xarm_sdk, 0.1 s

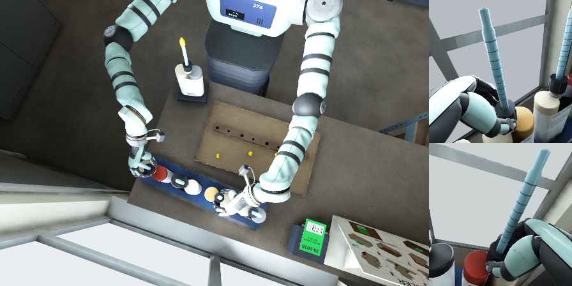R 705 -139 241, 17 43 -88, 93 -36 0, 24, tips 12 21 104, 19 57 105, 3 59 105. L 722 105 246, -11 -56 -82, -98 19 0, 25, tips 13 -20 105, 18 -58 105, 3 -58 105. Base. Camera 721 90 1061, -20 -7 -98, -31 95 0
right.set_servo_cartesian([705.1, -139.2, 240.8, 179.8, -27.9, 68.7])
right.set_gripper_position(256)
right.move_thumb(12.1, 20.8, 104.0)
right.move_index(18.6, 56.8, 105.0)
right.move_middle(3.1, 58.6, 104.9)
left.set_servo_cartesian([721.7, 104.8, 246.2, -179.9, -34.7, -100.9])
left.set_gripper_position(268)
left.move_thumb(12.8, -20.0, 104.5)
left.move_index(18.1, -58.0, 105.4)
left.move_middle(3.1, -58.1, 104.8)
base.move(0.0, 0.0, 0.0)

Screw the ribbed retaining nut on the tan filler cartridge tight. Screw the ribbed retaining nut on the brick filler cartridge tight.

right.set_servo_cartesian([705.2, -139.0, 240.8, 179.8, -27.9, 68.7])
right.set_gripper_position(276)
right.move_thumb(12.1, 19.8, 104.0)
right.move_index(18.6, 57.2, 104.9)
right.move_middle(3.1, 60.6, 104.9)
left.set_servo_cartesian([721.6, 105.2, 246.1, -180.0, -34.7, -100.8])
left.set_gripper_position(285)
left.move_thumb(12.8, -19.6, 104.5)
left.move_index(17.8, -58.4, 105.3)
left.move_middle(3.5, -58.6, 104.7)
base.move(-0.1, 0.0, 0.0)
